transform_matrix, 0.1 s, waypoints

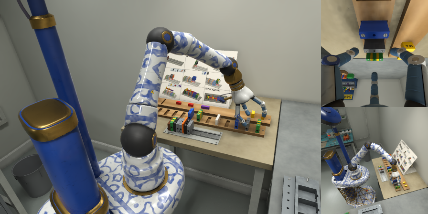R 586 -109 74, 16 -43 -89, 96 -13 23, 83, tips 0 -50 147, 43 25 147, -43 25 147. Base. Camera -259 -495 675, 56 65 -51, 72 -68 -9
matrix: 0.214 0.964 0.155 0.586 0.895 -0.130 -0.426 -0.109 -0.391 0.230 -0.891 0.074; gripper: 0.083; thumb: 0.000 -0.050 0.147; index: 0.043 0.025 0.147; middle: -0.043 0.025 0.147
base: 0.000 0.000 0.000

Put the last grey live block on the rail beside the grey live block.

matrix: 0.216 0.963 0.160 0.586 0.891 -0.127 -0.436 -0.109 -0.400 0.237 -0.885 0.058; gripper: 0.057; thumb: 0.000 -0.035 0.147; index: 0.031 0.018 0.147; middle: -0.031 0.017 0.147
